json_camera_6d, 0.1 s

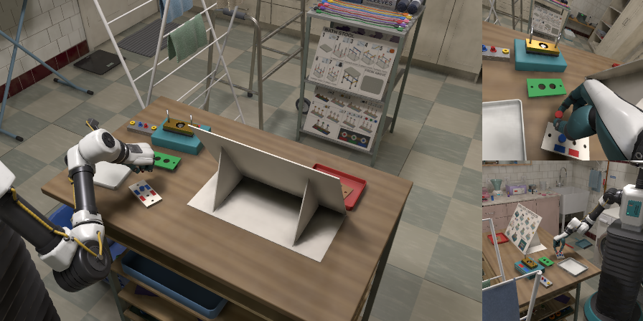R -298 23 1400, -7 58 81, 84 -41 36, 4, tips 15 34 124, 16 61 125, 6 45 65, -10 41 57, -22 41 52. Base. Camera 993, -1 -76 -65
{"arm": {"position": [-0.298, 0.023, 1.400], "rotation": [-0.539, -0.705, 0.460, 0.839, -0.406, 0.361], "gripper": 0.004, "thumb": [0.015, 0.034, 0.124], "index": [0.016, 0.061, 0.125], "middle": [0.006, 0.045, 0.065], "ring": [-0.010, 0.041, 0.057], "little": [-0.022, 0.041, 0.052]}, "base": [0.000, 0.000, 0.000]}

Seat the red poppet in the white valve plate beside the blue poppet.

{"arm": {"position": [-0.293, 0.035, 1.389], "rotation": [-0.418, -0.801, 0.430, 0.905, -0.326, 0.271], "gripper": 0.000, "thumb": [0.016, 0.042, 0.122], "index": [0.017, 0.054, 0.123], "middle": [0.006, 0.045, 0.065], "ring": [-0.010, 0.041, 0.058], "little": [-0.021, 0.041, 0.052]}, "base": [0.000, 0.000, 0.000]}
